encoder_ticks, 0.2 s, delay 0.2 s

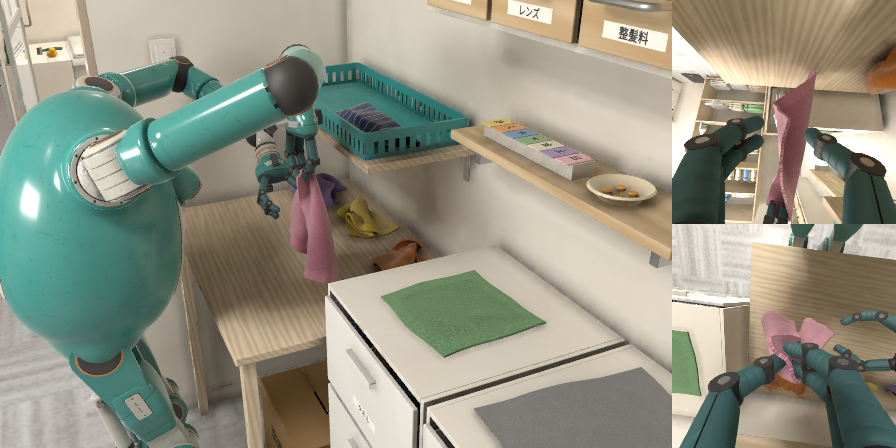R joints 117 56 -89 108 113 -84 -27, 401 -104 316, 0 -5 -100, -16 99 -5, 0, tips 0 -5 142, 12 7 145, -12 7 145. L joints 79 65 -88 112 -38 24 19, 400 23 186, -1 -85 -52, 100 0 -1, 44, tips 0 31 146, 12 -30 147, -12 -30 147. Torso joints 485. Base. Camera -68 -1414 868, 34 83 -43, 92 -39 -3
3375,2681,1040,3272,3332,1089,1746,0,0,-5,142,12,7,145,-12,7,145,2948,2787,1043,3324,1618,2322,2260,44,0,31,146,12,-30,147,-12,-30,147,485,0,0,2048

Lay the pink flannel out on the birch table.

3375,2681,1040,3272,3332,1089,1746,0,0,3,138,12,0,141,-12,-1,141,2975,2738,1008,3316,1596,2278,2294,36,0,27,145,12,-26,146,-12,-26,146,485,0,0,2048
